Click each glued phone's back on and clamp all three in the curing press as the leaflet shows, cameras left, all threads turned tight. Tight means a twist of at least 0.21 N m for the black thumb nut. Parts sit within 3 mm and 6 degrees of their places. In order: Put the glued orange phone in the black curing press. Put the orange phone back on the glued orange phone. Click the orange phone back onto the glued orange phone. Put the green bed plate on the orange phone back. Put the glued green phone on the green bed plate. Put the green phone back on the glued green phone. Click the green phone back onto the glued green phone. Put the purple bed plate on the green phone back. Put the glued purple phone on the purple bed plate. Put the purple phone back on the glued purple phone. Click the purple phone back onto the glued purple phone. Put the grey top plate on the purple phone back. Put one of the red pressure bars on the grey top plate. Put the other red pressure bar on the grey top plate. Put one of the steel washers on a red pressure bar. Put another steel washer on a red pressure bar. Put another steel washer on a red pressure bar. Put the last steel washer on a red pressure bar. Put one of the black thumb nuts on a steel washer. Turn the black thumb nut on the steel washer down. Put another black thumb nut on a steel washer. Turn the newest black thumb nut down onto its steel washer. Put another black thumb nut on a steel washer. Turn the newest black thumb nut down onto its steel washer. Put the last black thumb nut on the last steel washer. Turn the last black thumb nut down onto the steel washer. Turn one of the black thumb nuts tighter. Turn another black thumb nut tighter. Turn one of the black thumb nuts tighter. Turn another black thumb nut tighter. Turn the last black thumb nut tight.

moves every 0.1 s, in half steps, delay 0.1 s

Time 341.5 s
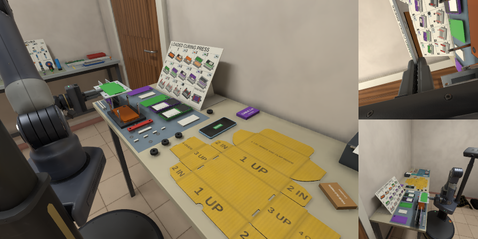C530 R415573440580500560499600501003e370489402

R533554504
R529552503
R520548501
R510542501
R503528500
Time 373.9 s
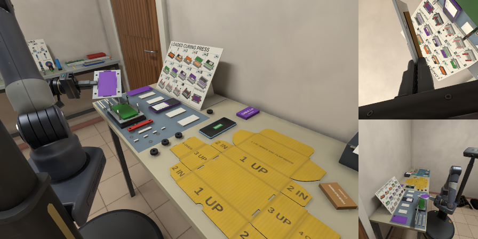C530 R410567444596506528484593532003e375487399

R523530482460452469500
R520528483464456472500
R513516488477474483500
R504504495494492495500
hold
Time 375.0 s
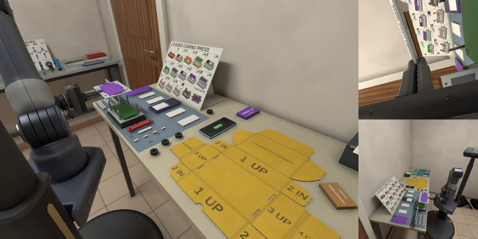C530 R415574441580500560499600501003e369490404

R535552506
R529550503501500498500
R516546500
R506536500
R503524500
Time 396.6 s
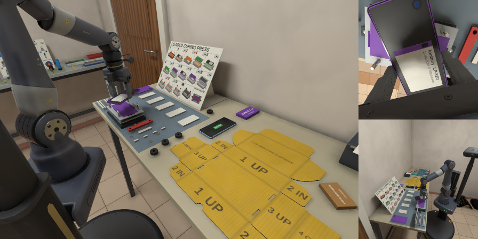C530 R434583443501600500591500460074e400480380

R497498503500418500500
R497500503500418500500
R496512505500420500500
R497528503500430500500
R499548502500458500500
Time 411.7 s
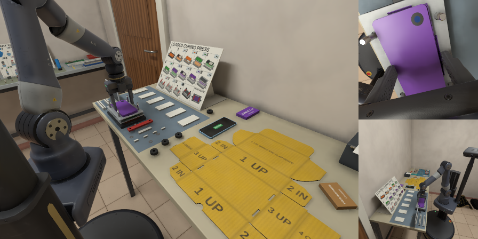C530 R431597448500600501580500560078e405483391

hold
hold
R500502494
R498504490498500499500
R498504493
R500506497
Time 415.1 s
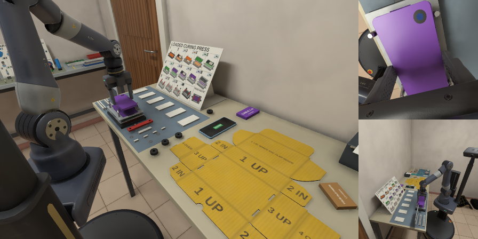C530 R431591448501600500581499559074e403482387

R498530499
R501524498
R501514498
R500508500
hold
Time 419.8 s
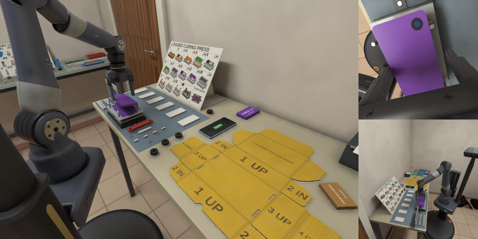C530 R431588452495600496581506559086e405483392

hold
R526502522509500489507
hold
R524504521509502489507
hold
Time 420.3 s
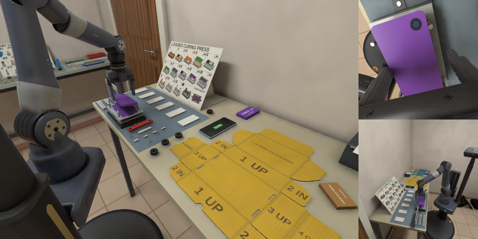C530 R432588453496600496580506559089e405483392

R523504519509500489507
hold
hold
hold
hold
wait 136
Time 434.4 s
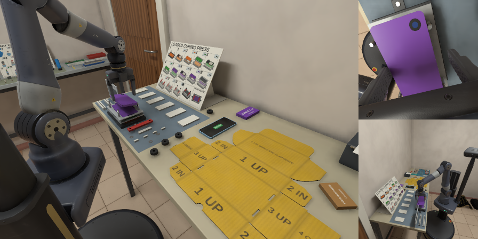C530 R432588453496600497580505559092e405483392

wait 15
R521504518
R520506517
R518506515
R517506517
R517506517
R517506514
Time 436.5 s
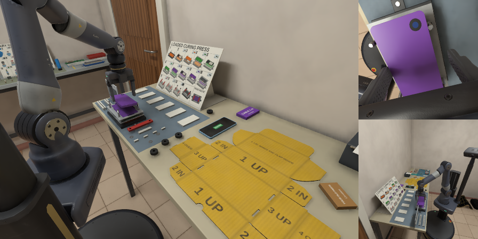C530 R432589453497600497580504559091e405483392

R515504513
R515504513
R514504512
R514504512
R514502512505500494507
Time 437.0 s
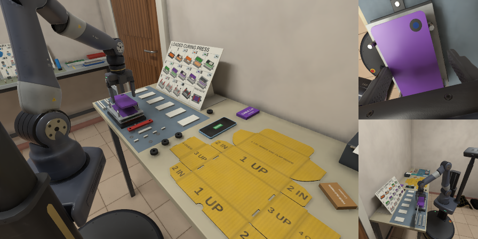C530 R432590453498600498581503559090e405483392

hold
R514500512504500495507
hold
R515500513507502495507
hold
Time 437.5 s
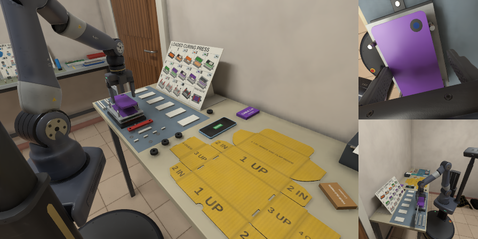C530 R431590453498600497580503559089e405483392

hold
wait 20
R512500510
R511500509
R508500506504500495507
R506500505
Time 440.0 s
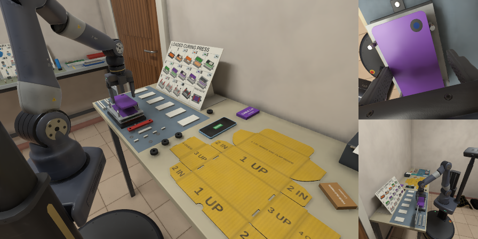C530 R431590453498600499581502559088e405483392

R505500504503500497507
R503500503503500497507
R504500501503500497507
R504500501501500498507
R506500502501500498507
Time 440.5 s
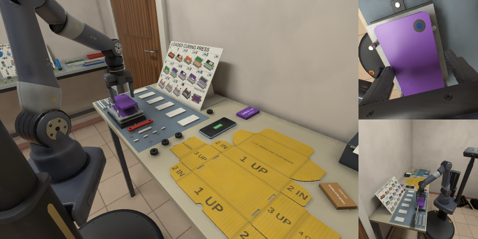C530 R431590453500600500581501559084e404483391

R507500504501500498507
R507500504503498497507
R507500504503498497507
R507500504503500497507
R509502505503500497507
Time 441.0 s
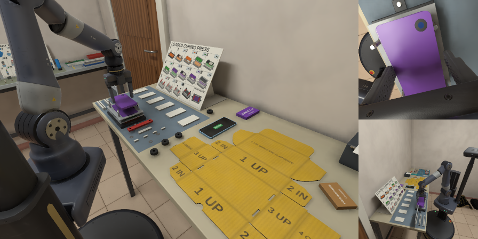C530 R430590452499600499581501559078e404483390

R509502505503500497507
R509500505503498497507
R510500506503498497507
R510500506503500497507
R510500506503500497507
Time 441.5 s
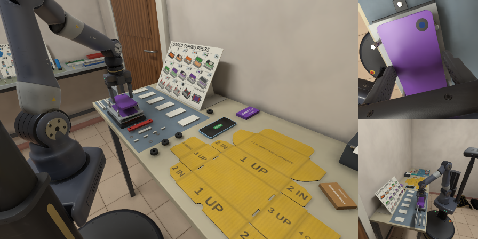C530 R430590452499600499581501559076e404483390

R512500508503498497507
R512500508503498497507
R512500508504500495507
R512500508504500495490
hold
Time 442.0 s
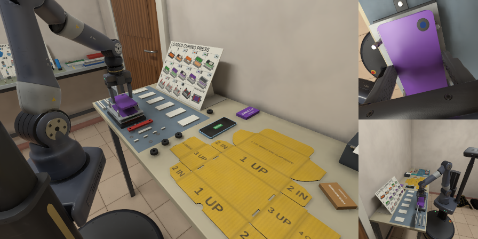C530 R430590452498600499581502558073e404483391

hold
R512502508
R512506508
R512508508
R514510509
R514508509
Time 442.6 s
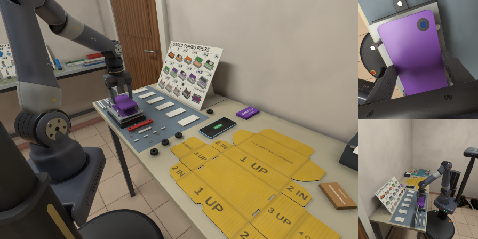C530 R430591452498600499581502558073e404483391

R511510509
R511512509
R511514509
hold
R512512508500498497500
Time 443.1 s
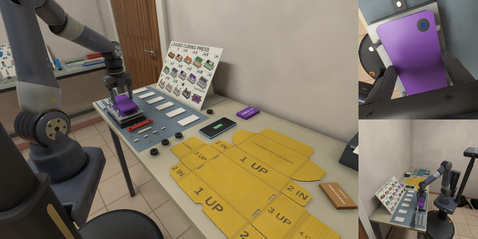C530 R430592452499600500581500558073e404483391

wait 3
R509510508
R508510506
R506510505
R505508504
R503508503
R502508501
R500506500
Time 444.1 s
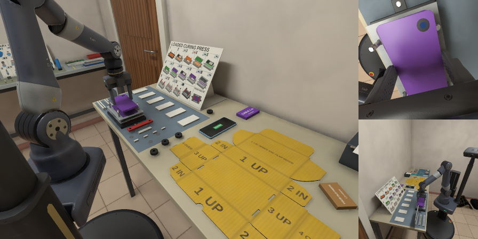C530 R430592452500600500581500558073e404483391

R498506499
R497506497
R495504496
R494504495
hold
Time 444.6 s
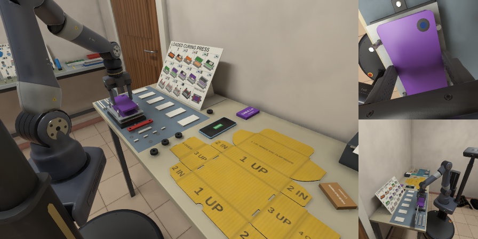C530 R430593452501600501581499558073e403482390

hold
hold
R501504496497502500500
R501510493494502498500
R500512494493502496500
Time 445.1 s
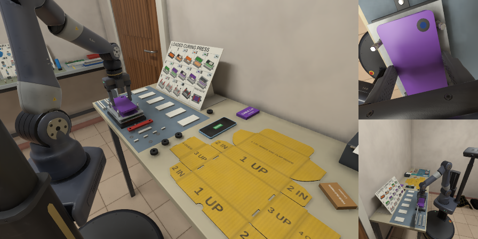C530 R429594451500600499581501558073e404483391

R501512496494502498500
R501510496
R501510498
R500508500
R500506500
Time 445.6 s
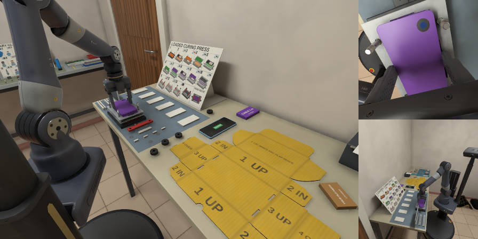C530 R429597450502600495582501557073e404483394

R500504500
hold
R500504500
hold
R500504500500500500510
R500504500501500498508
hold
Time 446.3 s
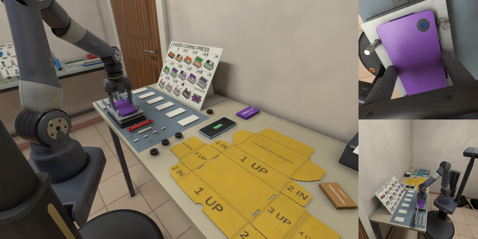C530 R429598450501600495582502558077e405484395

hold
hold
R502498494502500501500
R505498491504498501500
R508496491506498502500
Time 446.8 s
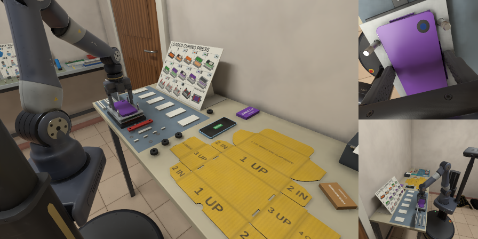C530 R429598450502600496582501558081e405484394

R508496491506498502500
hold
R501500496503500500500
R500500500
R500500500500500500500
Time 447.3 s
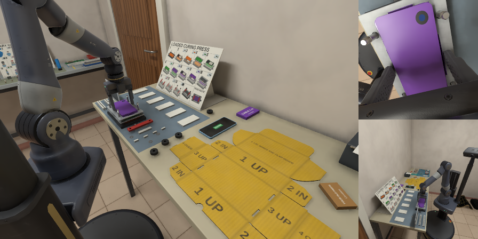C530 R430597448500600500581500559081e404483391

hold
hold
R500498500500500500497
hold
R500498500500500500497
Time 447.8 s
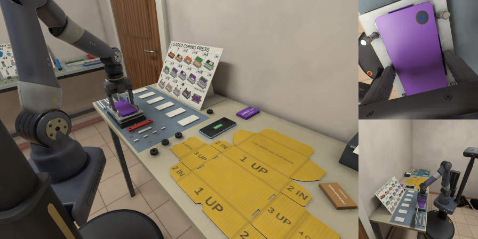C530 R430598448500600500581500559079e404483391

R501500498500500500497
R501500498500500500497
R500500500500500500497
hold
R500500500500500500497
hold
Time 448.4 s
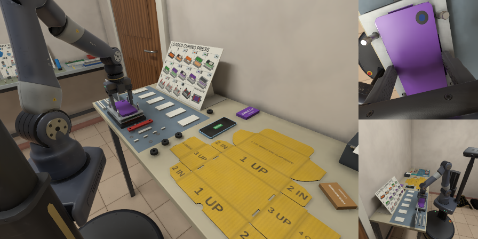C530 R430597448501600500581500559073e404483391

R501500498500500500497
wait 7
R501496498
R501488498
R500468500
R502452501
R505450507
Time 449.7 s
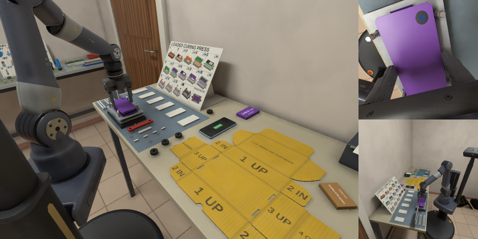C530 R431594448501600500581500559073e403482389

R510460516500498500500
R517478533500496500500
R523492541500496500500
R518500528
hold
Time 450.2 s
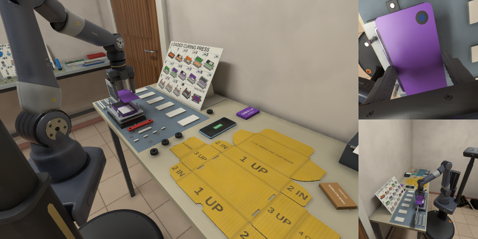C530 R435586455501600500580499561073e404482390

R500500500
hold
R498500496
R487504476
R475510458
R477522462
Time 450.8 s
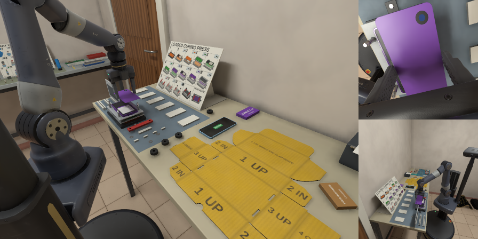C530 R434586453501600500580499561073e404482389

R488534477
R495542490
R498542496
R500526500
hold
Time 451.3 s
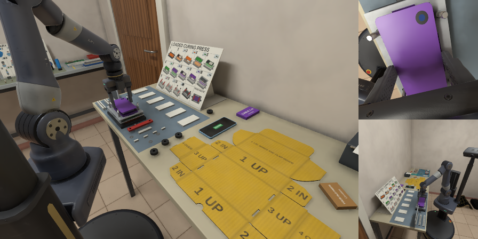C530 R430595448501600500580499561073e404482390

R501500498
hold
R500500500
R500504500500498500500
R500506500
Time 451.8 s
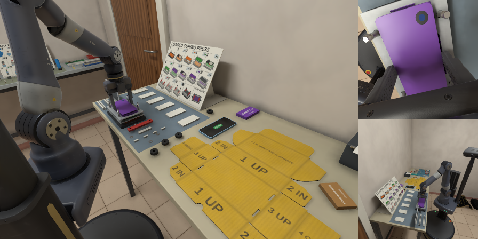C530 R430597448501600500580499561073e404483390

R500504500
hold
hold
R500502500
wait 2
R500502500500500500508
hold
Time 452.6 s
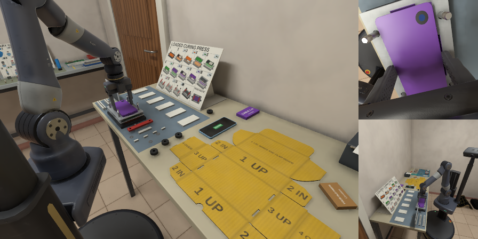C530 R430597448501600500579500561073e404483391

hold
hold
R501496498
R501488498
R501488498500500500475
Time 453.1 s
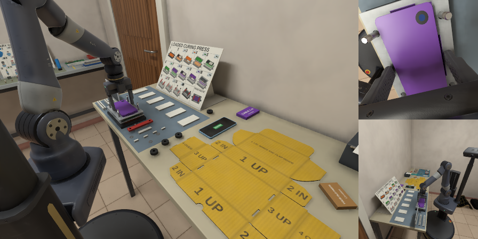C530 R430598448501600500579500561081e404483391

R501494498
R501498498
hold
R501504498
R501512498
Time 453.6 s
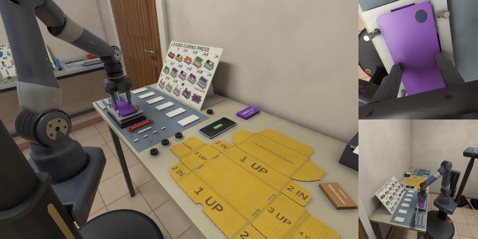C530 R431596448501600500579500561056e404482390

R500516500
R500516500
R500524500
R500532500
R500534500
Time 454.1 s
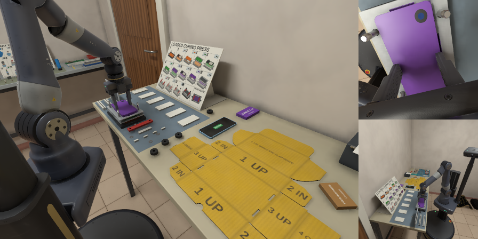C530 R431597448501600500579499561056e405483391

R500534500
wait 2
R498524499
R498514499
R498504499
R496490502
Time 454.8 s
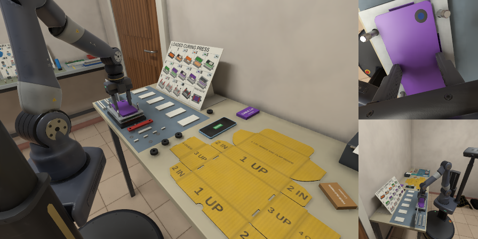C530 R431597447501600500579500561056e405483391

R486462517
R476436535500502500500
R464434548
R459442557
R456450562
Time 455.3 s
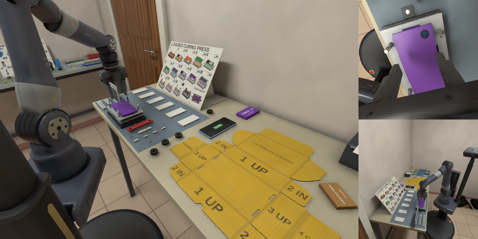C530 R426586454501600500580500561056e402482388

R456452562
R453452565502502501500
R454454563
R454452563
R458456559
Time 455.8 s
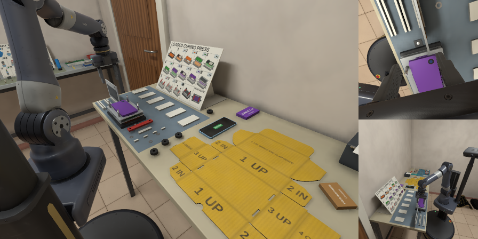C530 R413571473501600500580499560056e399483395

R472472536
R491492511
hold
hold
R498512512500502500462
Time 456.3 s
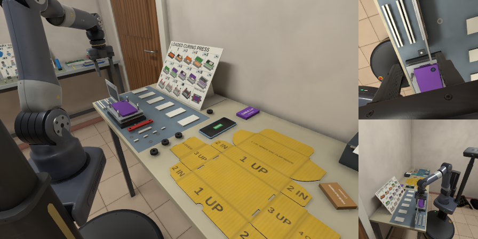C530 R408567480500600500580500560056e398485400

R495524525
R493528530
R493528530
R493528530
R492528528
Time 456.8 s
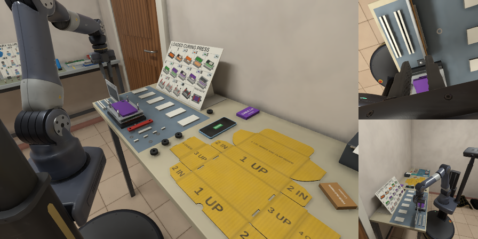C530 R406573487501600500581500559020e398488407

R492528525
R493526523
R497528513
R500530506
R500528500503500500500
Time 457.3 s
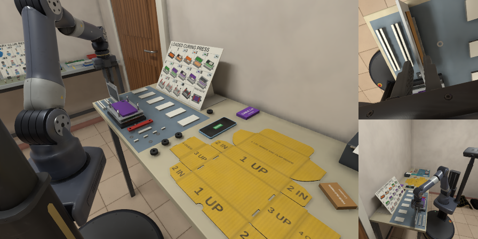C530 R405581493501600500581500559018e398492415

R501526498
R501516498
hold
hold
hold
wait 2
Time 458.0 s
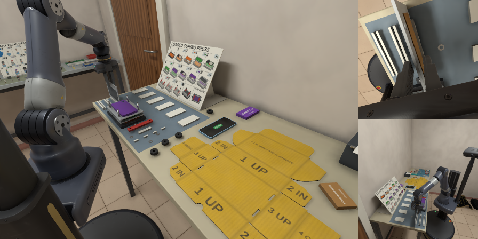C530 R405586493501600501581499559018e398493416

R500498497
hold
hold
R501498498
hold
R501498498500500500482
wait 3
